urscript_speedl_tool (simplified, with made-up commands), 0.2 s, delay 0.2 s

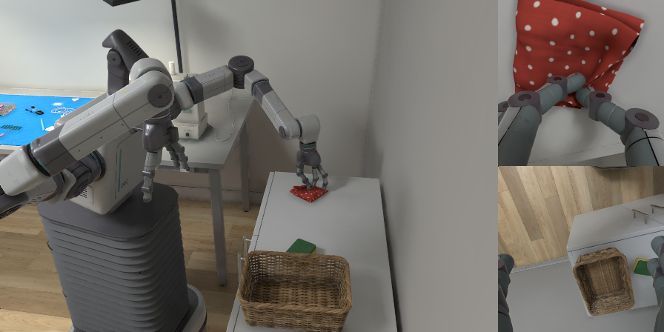R -207 538 875, 0 100 0, 37 0 93, 126, tips 0 -75 146, 12 74 147, -12 74 147. L 197 907 1403, 6 100 -4, -81 7 58, 15, tips 0 4 145, 12 -4 148, -12 -54 147. Camera 926, -1 51 86, 100 3 0

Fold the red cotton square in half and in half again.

right: speedl(in_tool([0.002, 0.002, -0.001, 0.00, 0.00, 0.00]), a=5)
right: rq_move(0)
right: set_thumb([0.000, 0.000, 0.000])
right: set_index([0.000, 0.000, 0.000])
right: set_middle([0.000, 0.000, 0.000])
left: speedl(in_tool([0.003, 0.014, 0.003, 0.69, 0.03, -0.01]), a=5)
left: rq_move(254)
left: set_thumb([0.000, 0.000, 0.000])
left: set_index([0.000, 0.000, 0.000])
left: set_middle([0.000, 0.000, 0.000])
